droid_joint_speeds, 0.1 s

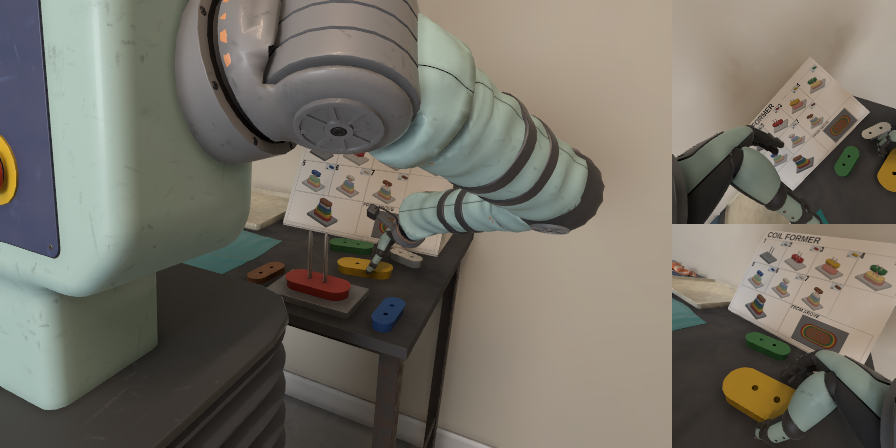R joints 59 45 -75 81 68 -26 63, 561 -92 28, -10 49 -86, 98 19 0, 61, tips 13 3 104, 18 76 105, 4 77 105. L joints 72 22 -30 95 84 -140 104, 559 52 313, 0 0 -100, -100 0 0, 81, tips 13 10 103, 18 -89 104, 3 -90 105. Torso joints 266. Base. Camera -226 -372 407, 85 40 -34, 44 -90 3

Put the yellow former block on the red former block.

[-0.06, -0.08, 0.01, -0.08, -0.09, 0.03, 0.01, 0.25, 0.000, 0.000, 0.000, 0.000, 0.000, 0.000, 0.000, 0.000, 0.000, 0.00, 0.00, 0.00, 0.00, 0.00, 0.00, 0.00, 0.00, 0.000, 0.000, 0.000, 0.000, 0.000, 0.000, 0.000, 0.000, 0.000, 0.000, 0.000, 0.000, 0.00]
